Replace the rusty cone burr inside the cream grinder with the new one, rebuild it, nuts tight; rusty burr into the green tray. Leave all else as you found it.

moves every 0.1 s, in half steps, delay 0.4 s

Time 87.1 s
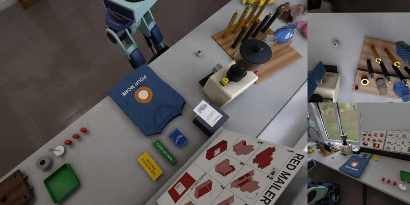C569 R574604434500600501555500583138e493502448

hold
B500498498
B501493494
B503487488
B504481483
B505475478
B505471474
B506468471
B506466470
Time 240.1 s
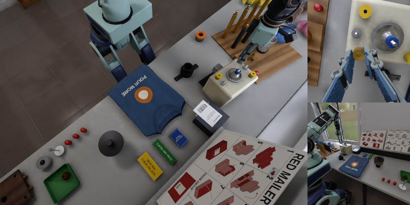C569 R593637355500600500451500413022e508546360

R482502461500492502500
R491504478
hold
hold
hold
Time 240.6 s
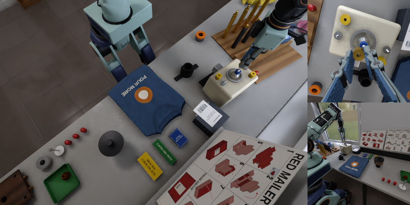C569 R588629342500600500462500407022e502544356

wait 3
R500502500
R498506500
R498508500
R500510498
R500512500
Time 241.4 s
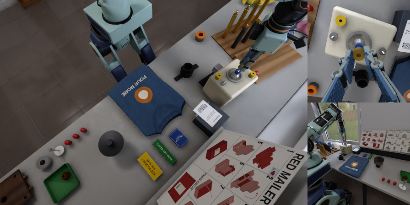C569 R587629340500600500463500407022e502545355

R500512500
R500510500
R500510500
R500510500
R500510500
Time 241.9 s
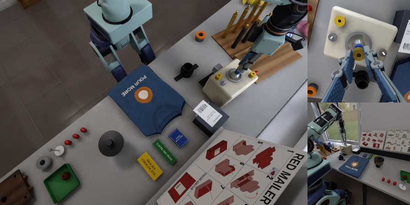C569 R587632340500600500463500407022e502546355

R500512500
R500518500
R500500500
hold
hold
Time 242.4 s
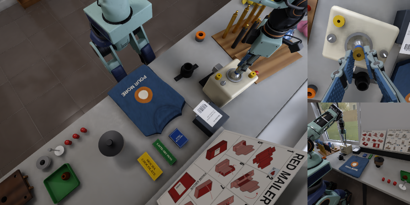C569 R587634340500600500463500407022e502546355

hold
hold
hold
R500500500500548498500
R500500500500598498500
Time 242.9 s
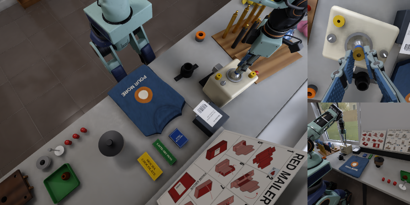C569 R587634340500600500463500407022e502546355

R500500502500618500500
R500500502500618500500
R500500502500620498500
R502500502500618498500
R502500502500618498500
R502500502500620498500
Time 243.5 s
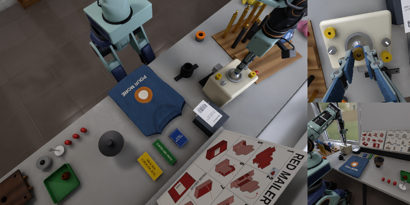C569 R587634340500600500418500442022e503544358

R502500502500618498500
R502500502500618498500e509490520
R501500504500620500500
R501500504500618500500
R501500504498616498500
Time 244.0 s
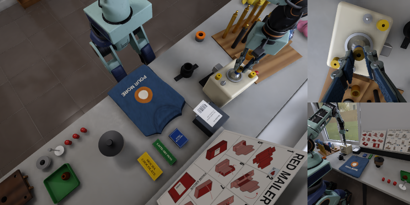C569 R587634340500600500413500549022e506539364

R501500504498616498500
R501500504500620500500
R503502505500618500500
R503502505500618498500
R503502505500620498500
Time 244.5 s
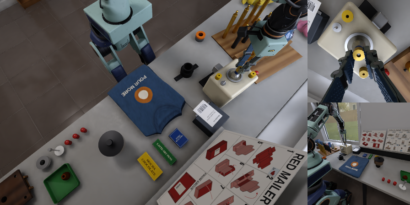C569 R587634340500600500506500600022e509537370

R503502507500620498500
R503502507500618498500
R503502507500618498500e509498518
R503502507500618498500
R503502507502620498500
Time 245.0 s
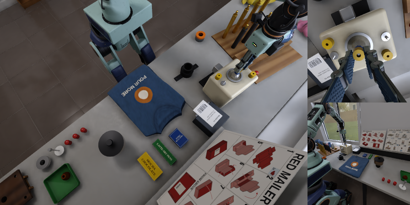C569 R587634339500600500593500538022e512536377

R503502507502610498511
R503502507500570500500
R499502504500526500500
hold
R498500498500490500500
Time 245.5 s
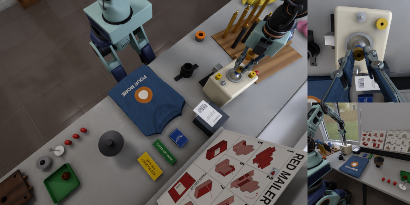C569 R587634339500600500575500433022e516536382

R500500500500450500500
R500500500500406500500
R498500498500384500500
R500500500500382500500
R500500500500382500500
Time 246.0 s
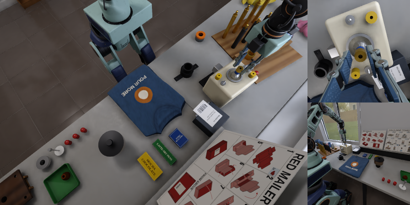C569 R587634340500600500553500415033e517536384

R500500500500380500500
R500500498500382500500
R500500498500382502500
R500500500500384502500
R500500500500384500500
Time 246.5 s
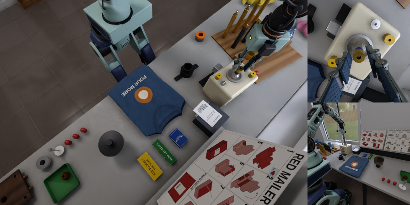C569 R587634340500600500600500500033e513535379

R498500500500382500500e482504471
R498500498500384500500
R500500498500384500500
R500500500500384502500
R500500500500380502500
